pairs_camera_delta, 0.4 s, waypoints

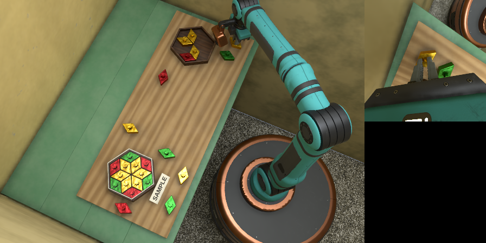R 228 -344 1569, -2 34 94, 31 90 -32, 12. Camera 1403, 2 -34 -94

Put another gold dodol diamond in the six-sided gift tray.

position x=-11 y=-12 z=-40 rotation rx=-0.2 ry=+0.2 rz=+0.1 grip=-2
